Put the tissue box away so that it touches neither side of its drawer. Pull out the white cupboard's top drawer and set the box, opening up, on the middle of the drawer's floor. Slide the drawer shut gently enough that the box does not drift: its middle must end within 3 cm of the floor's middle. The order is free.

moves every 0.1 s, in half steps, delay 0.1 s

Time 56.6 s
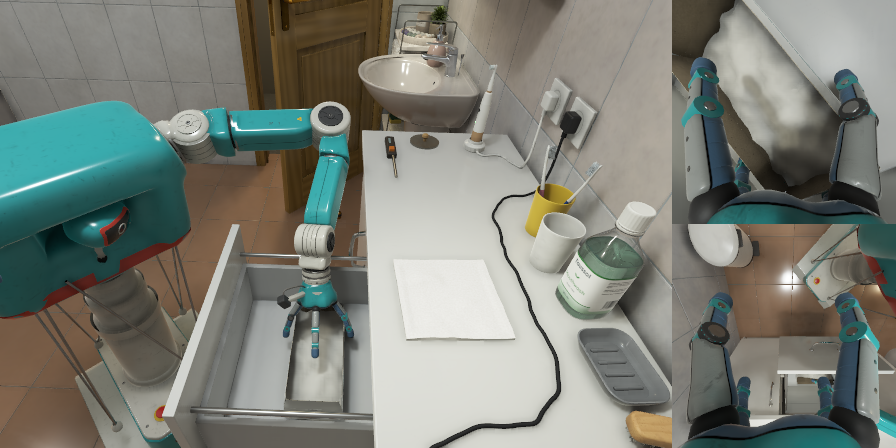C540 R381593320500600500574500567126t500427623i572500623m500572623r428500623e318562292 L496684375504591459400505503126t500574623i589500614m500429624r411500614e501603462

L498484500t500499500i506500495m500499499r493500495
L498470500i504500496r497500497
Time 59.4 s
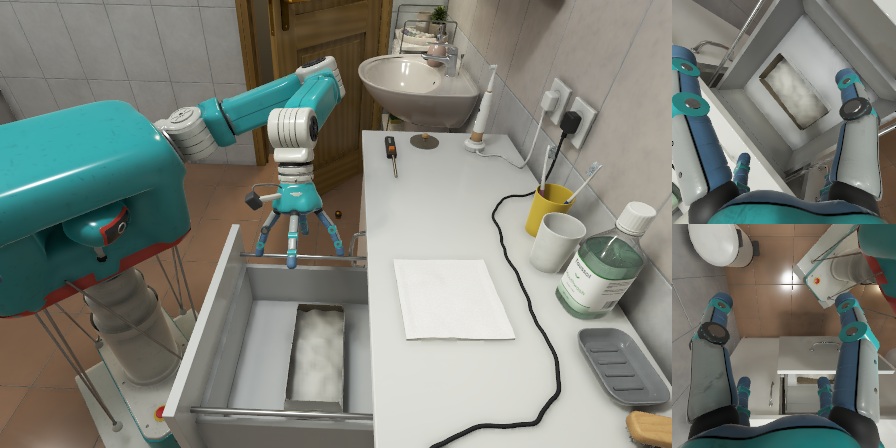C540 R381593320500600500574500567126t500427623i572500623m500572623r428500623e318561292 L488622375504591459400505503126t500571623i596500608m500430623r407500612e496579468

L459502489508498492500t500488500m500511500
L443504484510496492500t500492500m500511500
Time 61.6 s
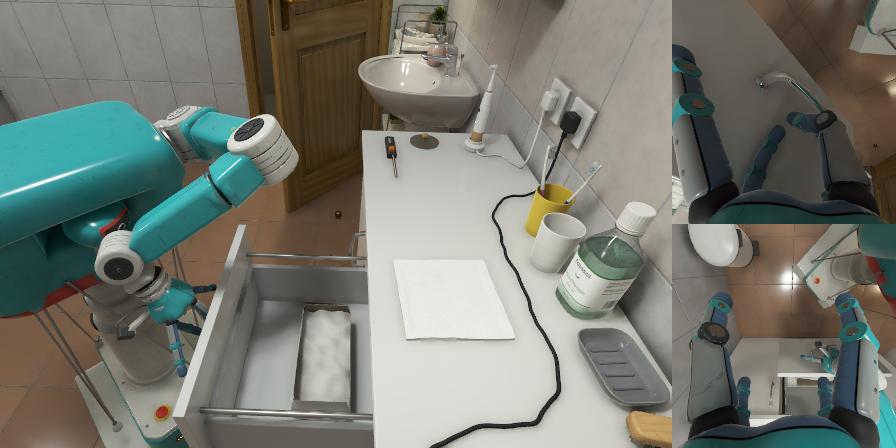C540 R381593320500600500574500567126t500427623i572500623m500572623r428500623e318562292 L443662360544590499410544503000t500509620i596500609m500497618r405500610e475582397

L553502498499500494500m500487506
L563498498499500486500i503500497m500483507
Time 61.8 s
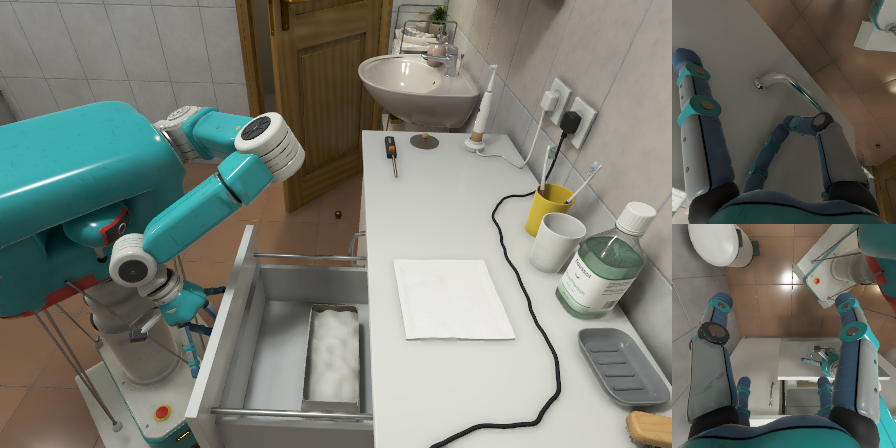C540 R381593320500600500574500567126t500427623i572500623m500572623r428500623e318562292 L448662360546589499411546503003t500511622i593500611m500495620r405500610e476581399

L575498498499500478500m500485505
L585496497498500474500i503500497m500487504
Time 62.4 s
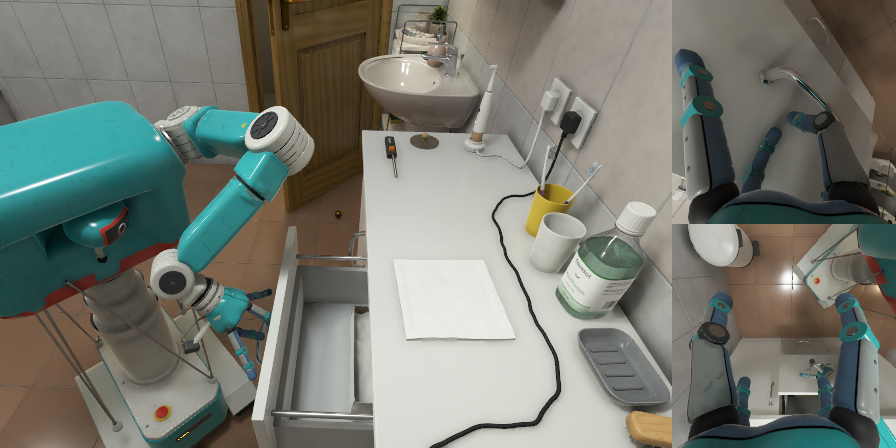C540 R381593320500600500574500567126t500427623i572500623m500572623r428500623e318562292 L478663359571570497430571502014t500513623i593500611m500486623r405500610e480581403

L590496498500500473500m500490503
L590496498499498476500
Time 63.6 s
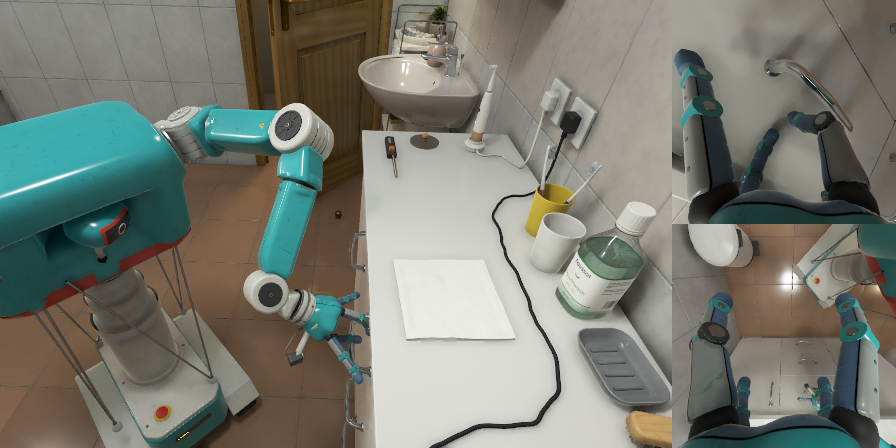C540 R381593320500600500574500567126t500427623i572500623m500572623r428500623e318562292 L518662358582557497443582502014t500514623i593500611m500487623r405500610e488584413

L519500502
hold
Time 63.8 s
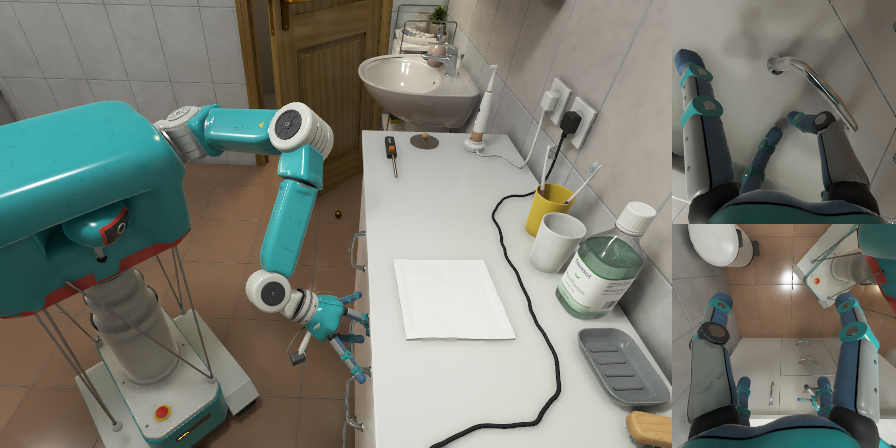C540 R381593320500600500574500567126t500427623i572500623m500572623r428500623e318562292 L519662358582557497443582502010t500514623i593500611m500490622r405500610e488584414

hold
Lm500488505
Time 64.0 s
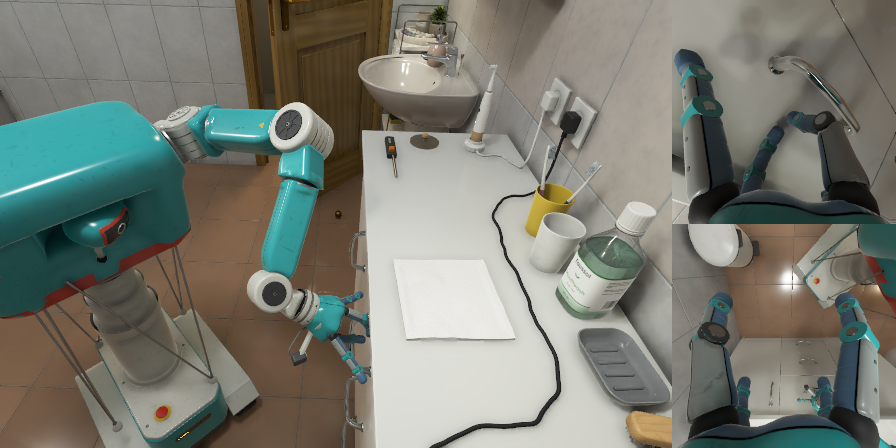C540 R381593320500600500574500567126t500427623i572500623m500572623r428500623e318562292 L519662358582557497443582502009t500514623i593500611m500491621r405500610e488584414

L507502503m500487505e497498495
L497500503m500486505
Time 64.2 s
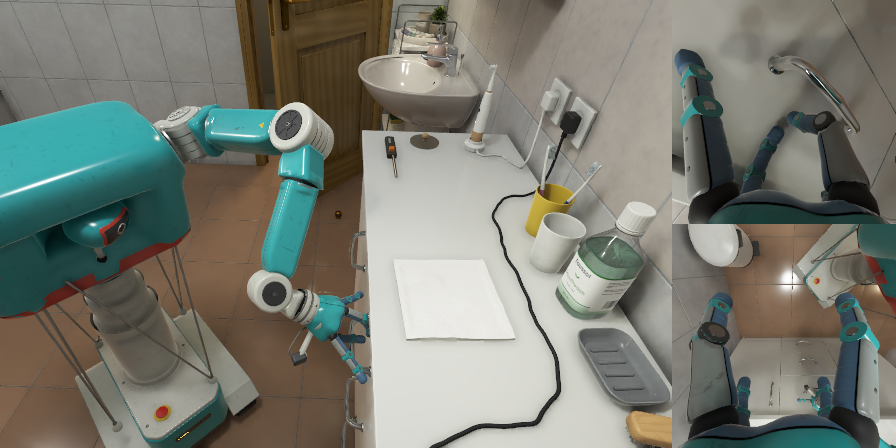C540 R381593320500600500574500567126t500427623i572500623m500572623r428500623e318561292 L519662358582557497443582502009t500513623i593500611m500491622r405500610e488583413

L480498504m500485505
L454494504m500486505
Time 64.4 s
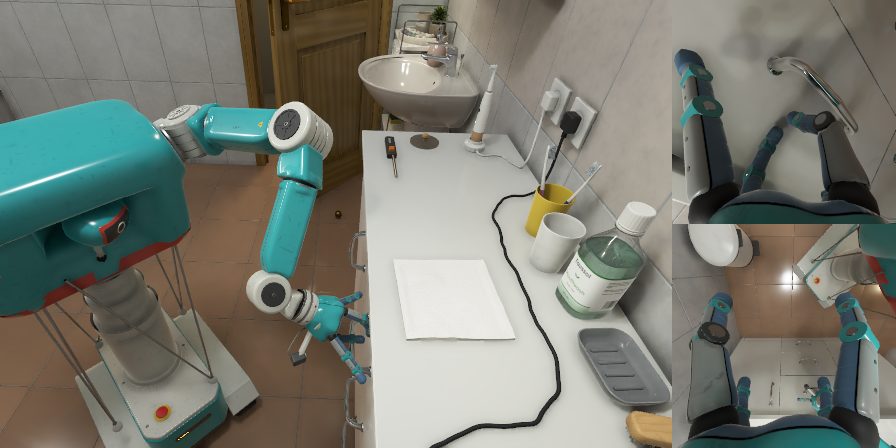C540 R381593320500600500574500567126t500427623i572500623m500572623r428500623e318561292 L518662358582557497443582502016t500513623i593500611m500484624r405500610e488583413

L429488502t500504500m500487502
L407488504t500512500m500492498
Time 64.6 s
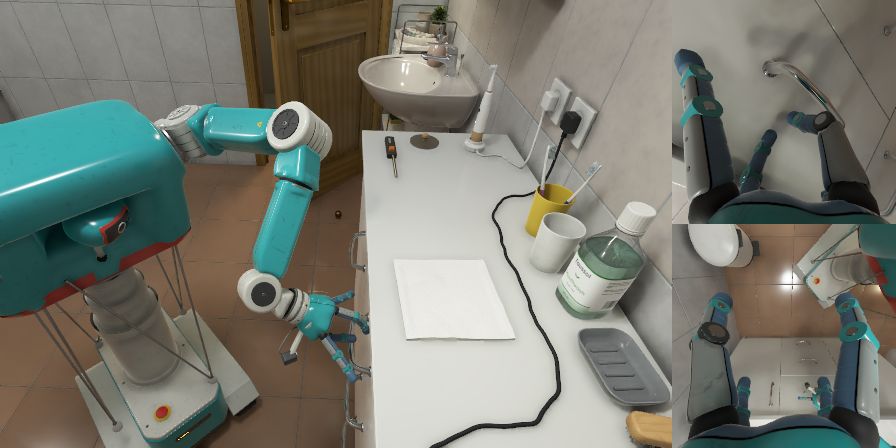C540 R381593320500600500574500567126t500427623i572500623m500572623r428500623e318561292 L508661358582557497443582502027t500515623i593500611m500475627r405500610e486582411

L401486506t500520500m500489497
L405486505t500525500m500483497
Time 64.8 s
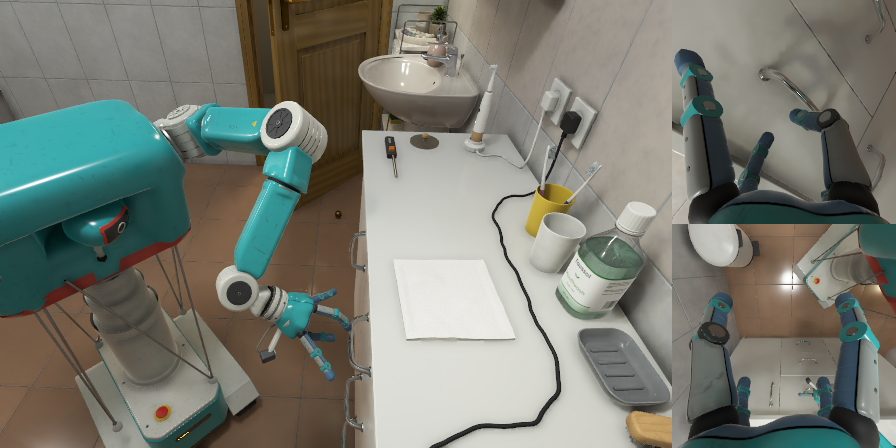C540 R381593320500600500574500567126t500427623i572500623m500572623r428500623e318561292 L499660359582558497442582502039t500524623i593500611m500472625r405500610e484581408

L419488504t500527500m500477499
L441490503t500527500m500473499
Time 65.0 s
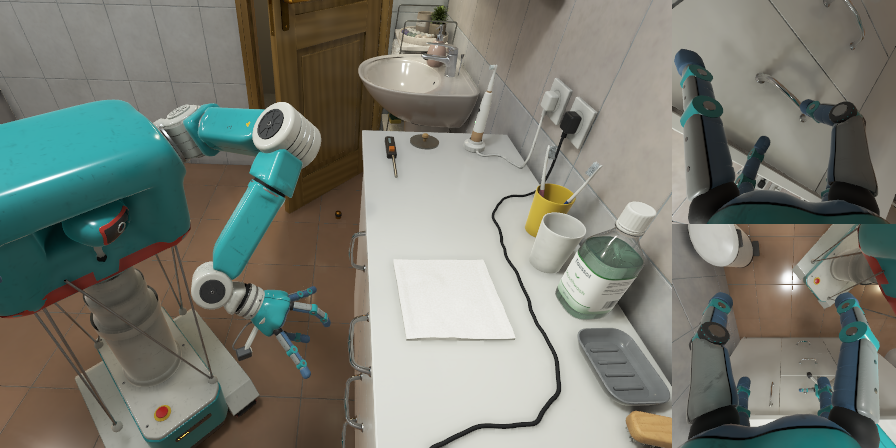C540 R381593320500600500574500567126t500427623i572500623m500572623r428500623e318561292 L490659359582558497442582502067t500540623i593500611m500460624r405500610e481580404

L464494502t500528500m500472500
L482496502t500524499m500475499
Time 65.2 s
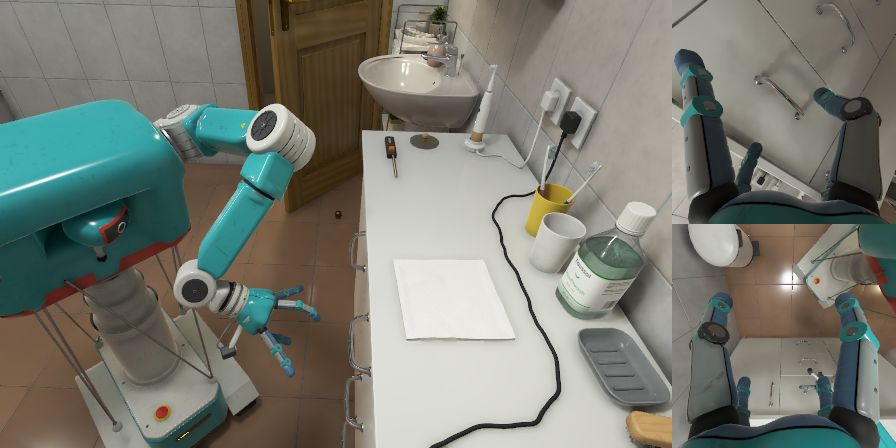C540 R381593320500600500574500567126t500427623i572500623m500572623r428500623e318561292 L486658359582558497442582502101t500558624i593500611m500444624r405500610e479580402

Lt500515499
hold
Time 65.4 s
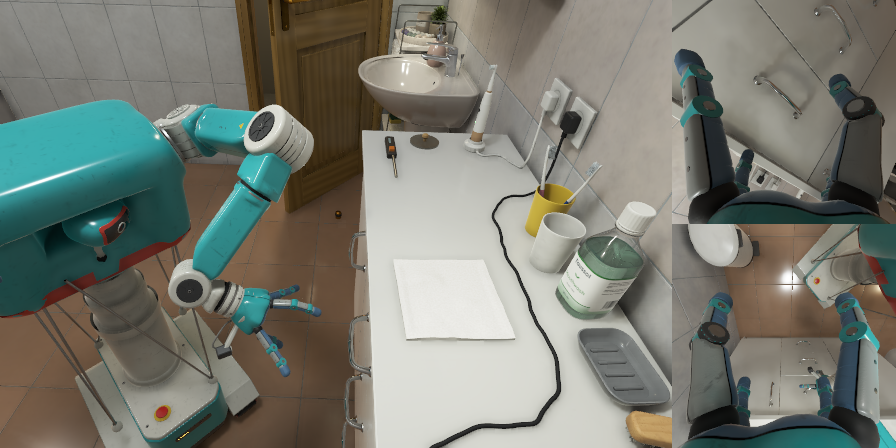C540 R381593320500600500574500567126t500427623i572500623m500572623r428500623e318561292 L485658359582558497442582502126t500571623i593500611m500430623r405500609e479580402

hold
hold
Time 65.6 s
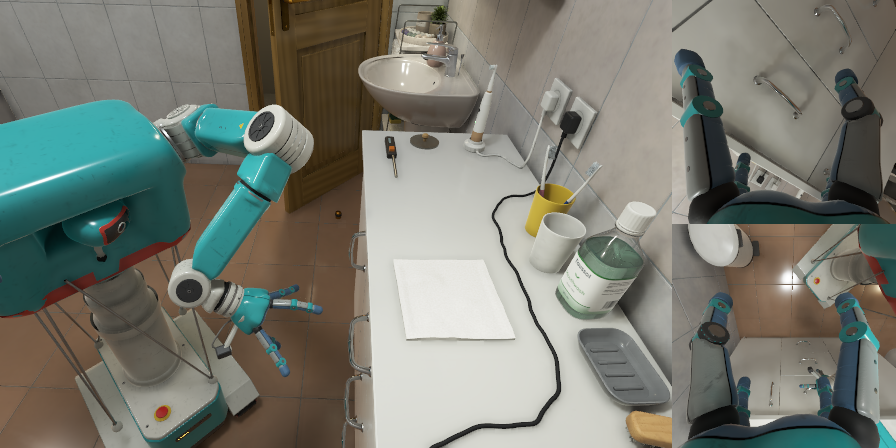C540 R381593320500600500574500567126t500427623i572500623m500572623r428500623e318561292 L485658359582558497442582502126t500573623i593500611m500427623r405500609e479580402

hold
hold
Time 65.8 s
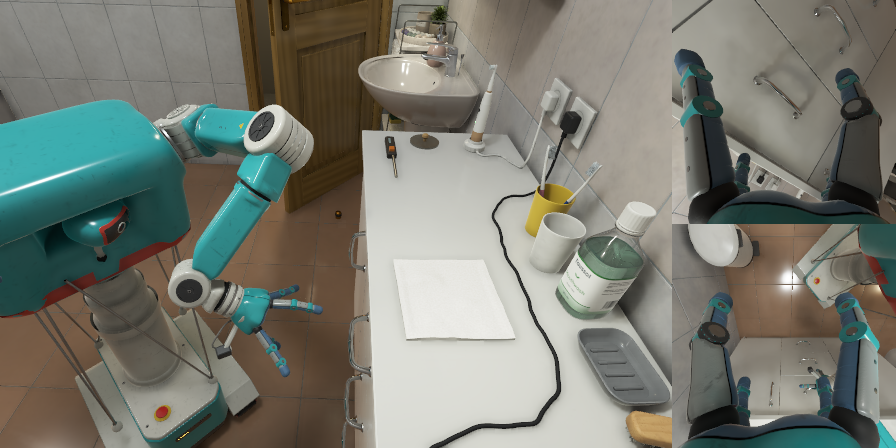C540 R381593320500600500574500567126t500427623i572500623m500572623r428500623e318561292 L485659359582558497442582502126t500573623i593500611m500427623r405500609e479580402

hold
hold
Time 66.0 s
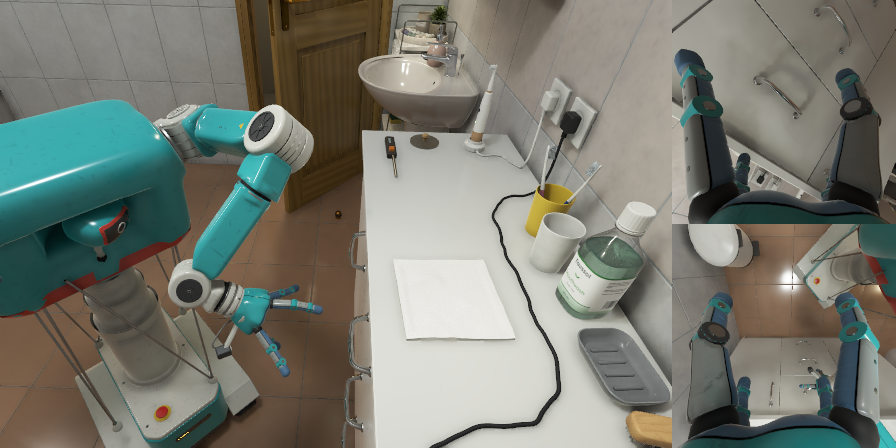C540 R381593320500600500574500567126t500427623i572500623m500572623r428500623e318561292 L485659359582558497442582502126t500573623i593500611m500427623r405500609e479580402

hold
hold
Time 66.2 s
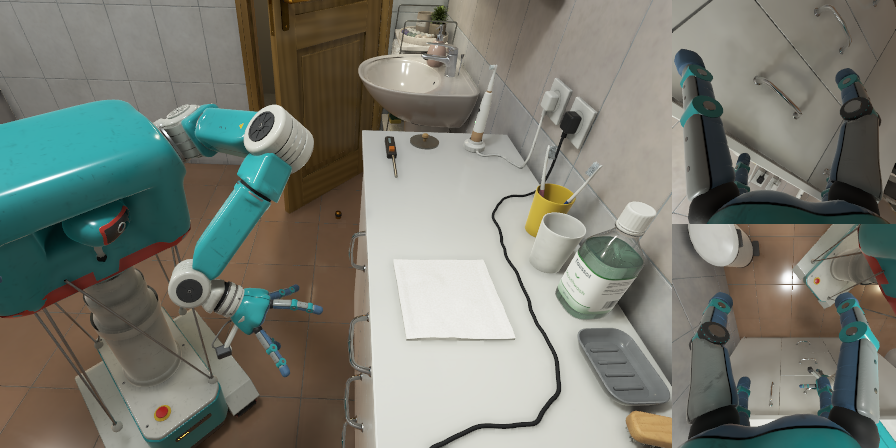C540 R381593320500600500574500567126t500427623i572500623m500572623r428500623e318561292 L485659359582558497442582502126t500573623i593500611m500427623r405500609e479580402

hold
hold
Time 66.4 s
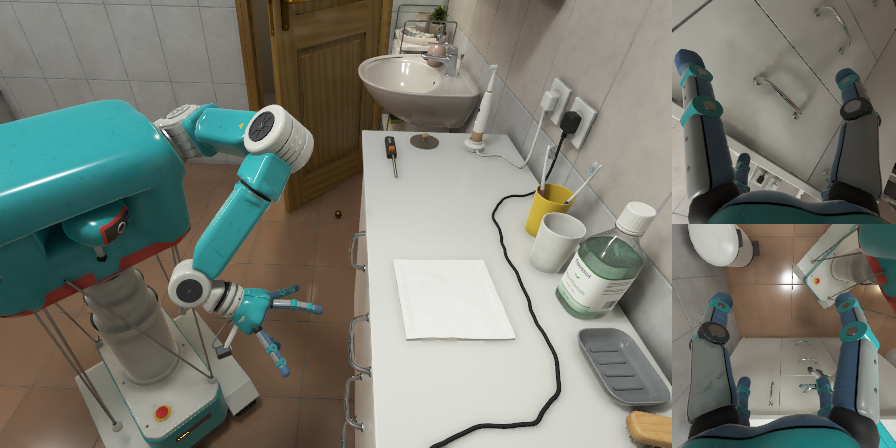C540 R381593320500600500574500567126t500427623i572500623m500572623r428500623e318561292 L485659359582558497442582502126t500573623i593500611m500427623r405500609e479580402

hold
hold
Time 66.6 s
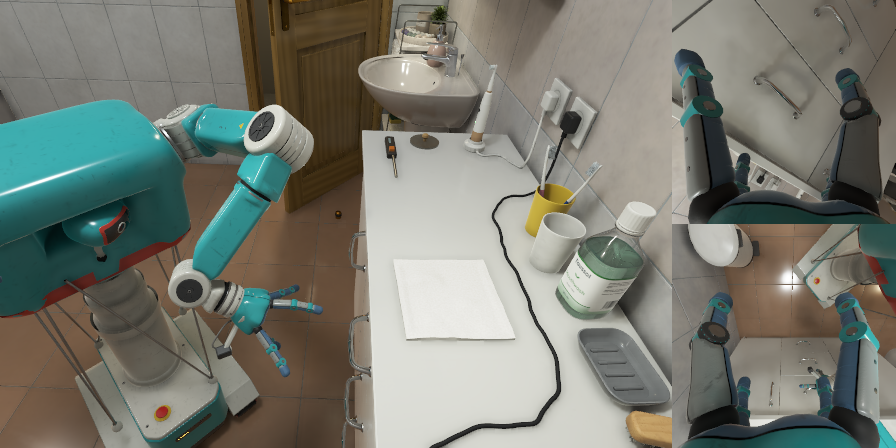C540 R381593320500600500574500567126t500427623i572500623m500572623r428500623e318561292 L486659359582558497442582502126t500573623i593500611m500427623r405500609e479580402

hold
hold
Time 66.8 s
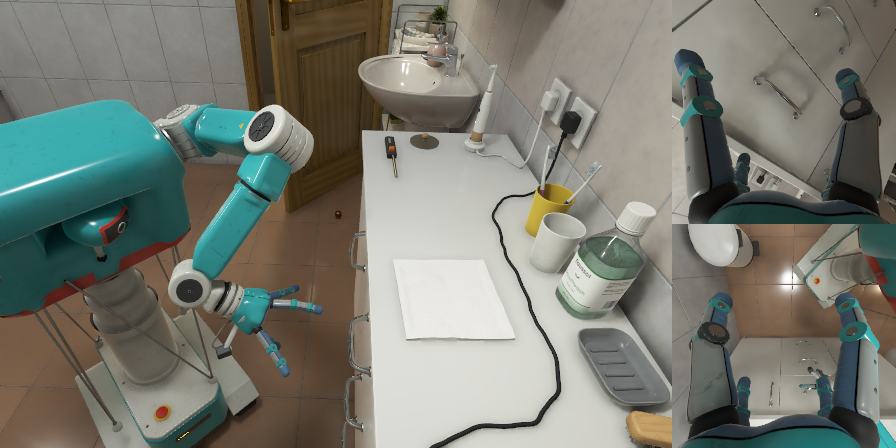C540 R381593320500600500574500567126t500427623i572500623m500572623r428500623e318561292 L486659359582558497442582502126t500573623i593500611m500427623r405500609e479580402

done
